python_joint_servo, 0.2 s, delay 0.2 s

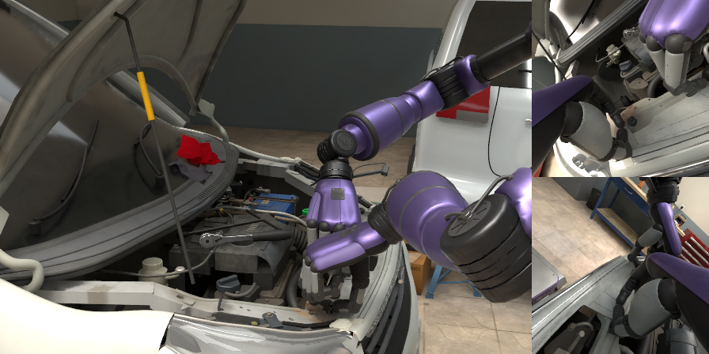R joints 55 31 -82 84 97 -50 -62, 637 -69 12, 0 7 -100, -17 98 7, 0, tips 30 65 194, 32 94 198, 11 76 122, -17 70 109, -37 70 98. L joints 45 33 -85 111 5 -79 87, 639 140 11, 7 0 -100, -100 -5 -7, 0, tips 30 -65 195, 32 -95 198, 11 -76 123, -17 -70 110, -37 -69 99. Torso joints 635. Camera 442 1545 726, 23 -93 -27, -97 -24 1
right.servo_j([0.966, 0.536, -1.439, 1.463, 1.692, -0.879, -1.089])
right.gripper.move(0.000)
right.move_thumb(0.030, 0.065, 0.194)
right.move_index(0.032, 0.094, 0.198)
right.move_middle(0.011, 0.076, 0.122)
right.move_ring(-0.017, 0.070, 0.109)
right.move_little(-0.037, 0.070, 0.098)
left.servo_j([0.779, 0.582, -1.483, 1.930, 0.095, -1.386, 1.516])
left.gripper.move(0.000)
left.move_thumb(0.030, -0.065, 0.195)
left.move_index(0.032, -0.095, 0.198)
left.move_middle(0.011, -0.076, 0.123)
left.move_ring(-0.017, -0.070, 0.110)
left.move_little(-0.037, -0.069, 0.099)
torso.move(0.635)

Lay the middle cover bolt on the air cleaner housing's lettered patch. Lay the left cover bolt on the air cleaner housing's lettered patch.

right.servo_j([0.990, 0.496, -1.420, 1.404, 1.763, -1.010, -1.235])
right.move_thumb(0.030, 0.068, 0.194)
right.move_index(0.032, 0.090, 0.196)
right.move_middle(0.011, 0.077, 0.116)
right.move_ring(-0.018, 0.072, 0.104)
right.move_little(-0.037, 0.071, 0.094)
left.servo_j([0.749, 0.522, -1.445, 1.917, 0.069, -1.549, 1.609])
left.move_thumb(0.030, -0.068, 0.194)
left.move_index(0.032, -0.091, 0.197)
left.move_middle(0.012, -0.077, 0.116)
left.move_ring(-0.018, -0.072, 0.103)
left.move_little(-0.037, -0.071, 0.094)
